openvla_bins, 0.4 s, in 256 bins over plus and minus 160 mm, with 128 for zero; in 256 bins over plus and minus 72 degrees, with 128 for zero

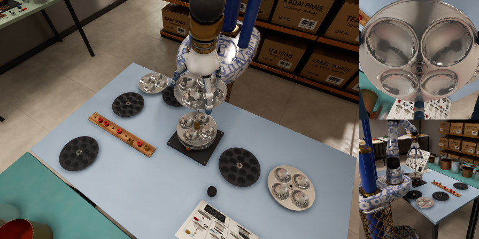R 63 -91 580, 3 58 82, 95 23 -19, 142, tips 0 -85 143, 75 43 143, -73 42 143. Base. Camera 1515, -3 -58 -82

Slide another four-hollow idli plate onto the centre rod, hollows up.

128 132 134 128 128 128 252 128 128 128 128 128 128 128 128 128 128 128 128
